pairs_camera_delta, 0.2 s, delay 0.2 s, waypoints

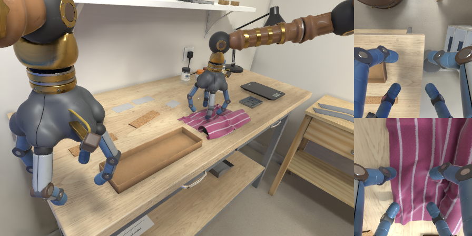R 130 -38 930, -10 85 52, -3 51 -86, 87, tips 0 -54 179, 53 0 179, 0 53 179, -53 0 179. L -198 107 402, -10 86 51, -2 51 -86, 79, tips 0 49 179, 49 0 179, 0 -49 179, -50 0 179. Base. Camera 1367, 10 -85 -51

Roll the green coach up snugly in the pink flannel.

R: position x=-18 y=-13 z=+20 rotation rx=-0.2 ry=+0.0 rz=+0.2 grip=+33 thumb thumb_x=+0 thumb_y=-16 thumb_z=+0 index index_x=+16 index_y=+0 index_z=+0 middle middle_x=+0 middle_y=+17 middle_z=+0 ring ring_x=-16 ring_y=+0 ring_z=+0 | L: position x=+1 y=+0 z=+0 rotation rx=+0.8 ry=-0.2 rz=+0.4 thumb thumb_x=+0 thumb_y=+0 thumb_z=+0 index index_x=+0 index_y=+0 index_z=+0 middle middle_x=+0 middle_y=+0 middle_z=+0 ring ring_x=+0 ring_y=+0 ring_z=+0 | base forward=+0 left=+0 turn_left=+0.0
